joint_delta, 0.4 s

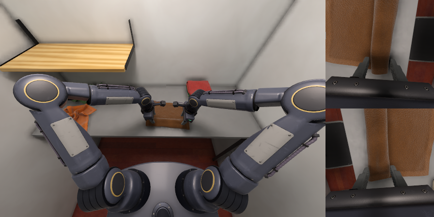R joints 19 29 37 116 -44 45 -42, 419 -129 880, 12 15 -98, 99 -4 11, 50. L joints 10 37 40 111 -49 49 -35, 430 60 880, 10 -16 -98, -99 4 -11, 50. Torso joints 461. Base. Head 0 52. Camera 48 0 1468, 61 0 -79, 0 -100 0

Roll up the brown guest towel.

R496469485550453425540500 L495460487568449422551499 B500500500 E501499
